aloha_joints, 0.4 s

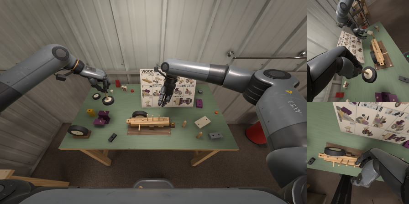R joints 78 43 -80 83 110 -83 77, 529 -42 1037, -77 38 -52, 47 -22 -85, 42, tips 17 18 124, 26 76 124, 6 76 124, -13 41 67. L joints 36 77 -25 108 107 -72 -37, 543 266 1132, -2 0 -100, -34 94 1, 0, tips 17 -41 123, 24 -49 124, 6 -54 125, -14 -43 57. Torso joints 777. Base. Head 0 50. Camera 128 0 1528, 64 0 -77, 0 -100 0
[0.623, 1.336, -0.441, 1.877, 1.873, -1.253, -0.653, 0.00, 0.017, -0.041, 0.123, 0.024, -0.049, 0.124, 0.006, -0.054, 0.125, -0.014, -0.043, 0.057, 1.358, 0.748, -1.391, 1.441, 1.917, -1.445, 1.352, 0.44, 0.017, 0.018, 0.124, 0.026, 0.076, 0.124, 0.006, 0.076, 0.124, -0.013, 0.041, 0.067, 0.777, 0.000, 0.000, 0.000, 0.002, 0.873]

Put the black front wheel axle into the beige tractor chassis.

[0.682, 1.266, -0.489, 2.036, 1.903, -1.307, -0.682, 0.00, 0.018, -0.047, 0.121, 0.024, -0.046, 0.123, 0.006, -0.050, 0.123, -0.013, -0.043, 0.057, 1.327, 0.552, -1.313, 1.171, 2.102, -1.495, 1.411, 0.44, 0.017, 0.017, 0.123, 0.026, 0.076, 0.124, 0.006, 0.076, 0.125, -0.013, 0.041, 0.067, 0.776, 0.000, 0.000, 0.000, 0.002, 0.873]
